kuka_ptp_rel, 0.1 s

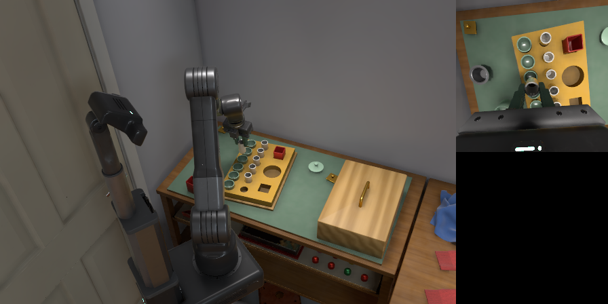R joints -59 41 89 -7 40 31, 404 416 164, 15 10 -98, 54 -84 0, 28. Torso joints 493. Base. Camera -276 -917 1445, 31 68 -66, 87 -49 -9

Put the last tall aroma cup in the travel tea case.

PTP_REL {A1 0.00, A2 -2.02, A3 4.03, A4 -0.56, A5 -1.89, A6 0.54}
GRIP(22.1)
